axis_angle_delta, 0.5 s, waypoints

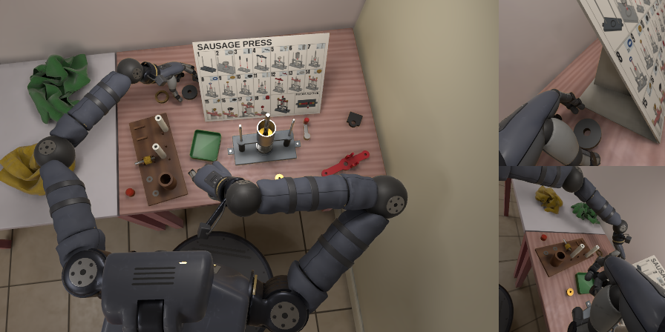R 311 -7 985, -1 0 -100, 54 84 0, 30, tips 16 16 107, 16 78 108, 6 44 74, -10 40 66, -22 39 59. L 683 164 796, -17 -37 -91, -91 42 0, 76, tips 15 -2 125, 24 -92 126, 6 -92 125, -10 -40 66, -21 -39 60. Base. Camera 150 -136 1869, 26 4 -96, 15 -99 0

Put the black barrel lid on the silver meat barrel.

right position: -1.0 0.6 -0.4; rotation: -0.50 -0.87 -0.02 1.0; thumb: 0.0 0.0 0.0; index: 0.0 -0.1 0.0; middle: 0.0 0.0 0.0; ring: 0.0 0.0 0.0; little: 0.0 0.0 0.0
left position: 0.0 0.0 0.0; rotation: 0.86 -0.21 0.47 0.1; gripper: 7.6; thumb: 0.0 0.0 0.0; index: 0.0 0.0 0.0; middle: 0.0 0.0 0.0; ring: 0.0 0.0 0.0; little: 0.0 0.0 0.0
base: 0.0 0.0 0.0
